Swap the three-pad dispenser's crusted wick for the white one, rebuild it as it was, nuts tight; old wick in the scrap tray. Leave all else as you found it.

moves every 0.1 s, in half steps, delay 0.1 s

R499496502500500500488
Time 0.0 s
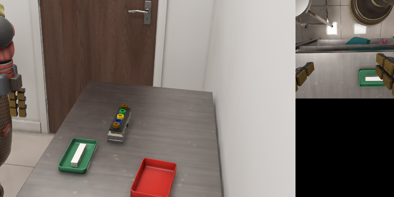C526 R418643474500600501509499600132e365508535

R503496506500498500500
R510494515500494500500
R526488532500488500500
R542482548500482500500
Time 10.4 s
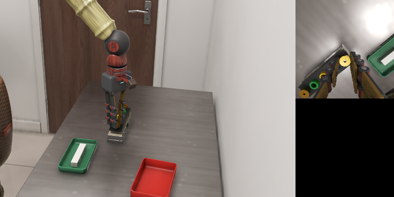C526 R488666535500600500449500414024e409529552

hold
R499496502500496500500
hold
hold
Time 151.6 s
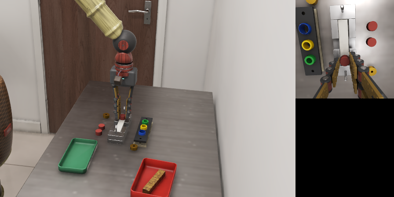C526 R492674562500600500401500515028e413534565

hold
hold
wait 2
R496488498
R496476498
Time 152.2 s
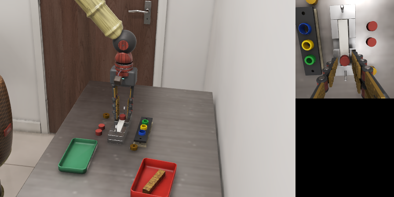C526 R492673562500600500401500515033e413533565

R491454495
R483440493500500500503
R470436488
R455444482
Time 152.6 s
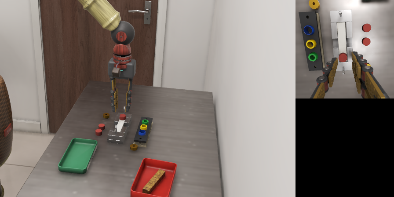C526 R488662560500600500401500514033e406527565

R440468477
R436496475
R442530477
R457554483
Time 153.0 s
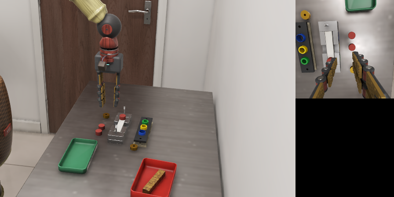C526 R477661556500600500401500515036e399522563

R472566489500500500500
R485564494
R490548497
R494528499
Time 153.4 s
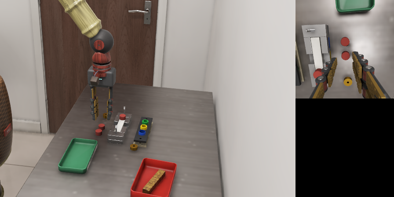C526 R473675555500600500401500515036e403527562

R496510498
hold
hold
hold
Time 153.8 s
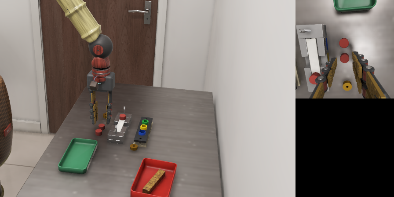C526 R473677555500600500401500515036e404527561

R498502499
R498508499
R498514499
R498518499
R496518498
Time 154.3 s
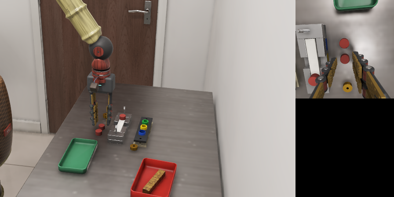C526 R473680555500600500401500515036e406529561

R498512499
R498504499
hold
hold
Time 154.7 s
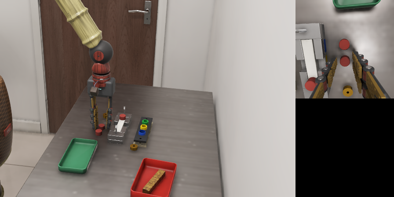C526 R473682555500600500401500515036e407530561

R498496499500500500483
hold
hold
hold
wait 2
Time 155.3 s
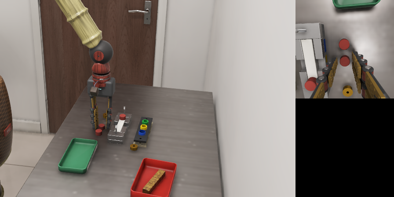C526 R473682555500600500401500515028e407530561

hold
hold
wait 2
R496488498
R498476499
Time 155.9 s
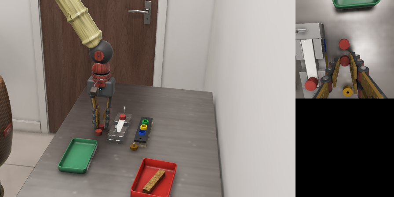C526 R473682555500600500401500515022e406530561

R504456497
R509442496
R522436494
R536442492
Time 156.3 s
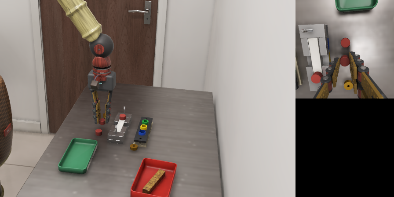C526 R474673555500600500401500515022e402526562

R552462492
R558488490
R553514490
R541524491
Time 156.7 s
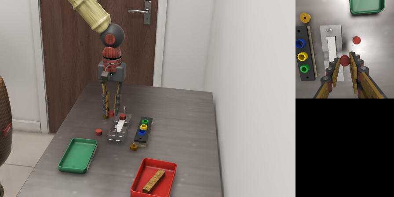C526 R485667553499600500401499515022e408529561

R523524495
R511516497
hold
R498500499
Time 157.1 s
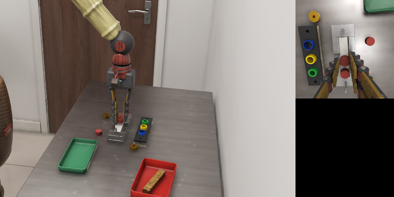C526 R491672552500600500401500515022e412533560

hold
hold
R498502499
R498508499
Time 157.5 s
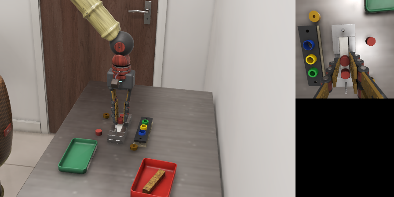C526 R491673552500600500401500515022e412533560

hold
hold
hold
hold
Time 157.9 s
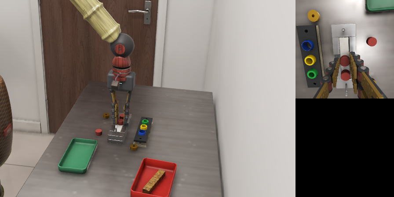C526 R491674552500600500401500515022e412533560

R498498499500500500511
R498498499
hold
hold
hold
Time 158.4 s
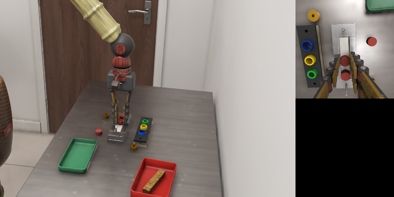C526 R491674552500600500401500515028e413534560

hold
hold
hold
R498486499
R496474498
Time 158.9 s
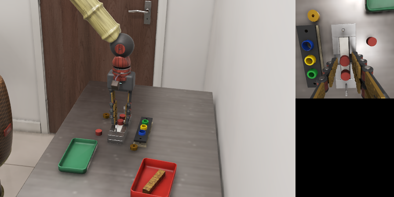C526 R491674552500600500401500515033e412533560

R490454497
R482442495500500500503
R470434488
R453444481
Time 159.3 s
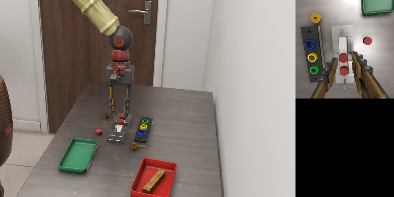C526 R489665552500600500401500514033e406527560

R441468475
R436496472
R443530476
R455554482
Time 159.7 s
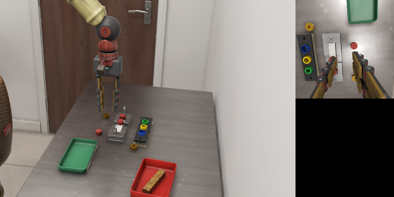C526 R475661546501600500401501514036e398522558

R472566489
R485564494
R492548498
R494530499
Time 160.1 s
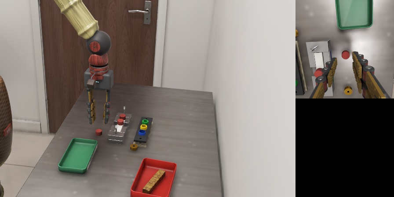C526 R472674545500600500401500515036e402527557

R496510498
R498500499
hold
hold
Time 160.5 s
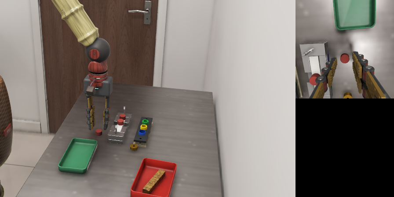C526 R471677545500600500401500515036e403528557

hold
R498502499
R497508501
R497516501
R497518501
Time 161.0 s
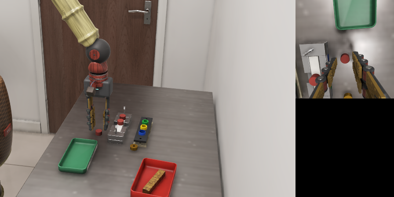C526 R472679545500600500401500515036e404529556

R498516499
R498512499
hold
hold
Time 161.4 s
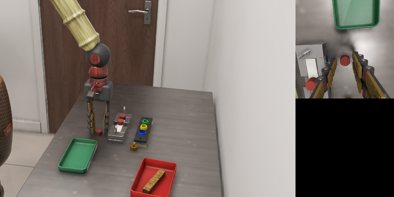C526 R471682545500600500401500515036e406531556

hold
R498498499500500500483
hold
hold
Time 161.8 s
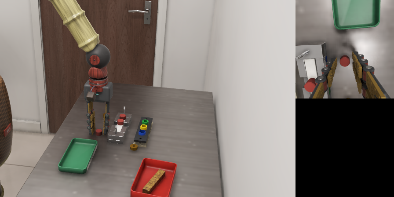C526 R472682545500600500401500515036e406531556

hold
R497496501
hold
hold
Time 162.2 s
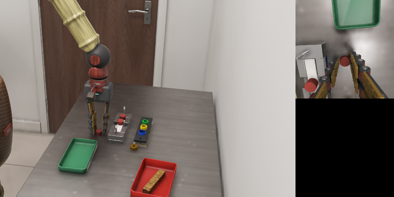C526 R471682545500600500401500515023e406531556

hold
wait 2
R498488499
R498476499
R504456497
